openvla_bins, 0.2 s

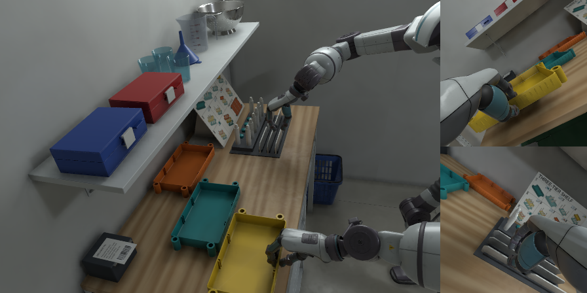R 259 -89 1479, 11 82 56, -95 -8 31, 14, tips 21 41 153, 33 75 155, 9 75 154. L 170 322 951, -34 70 63, 90 45 -1, 0, tips 22 -48 153, 33 -68 155, 8 -68 155. Base. Camera 883, -12 -82 -55

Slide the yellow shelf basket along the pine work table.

128 128 128 128 128 128 30 128 128 128 128 128 128 128 128 128 129 132 131 128 130 126 0 128 128 128 128 128 128 128 128 128 128 128 128
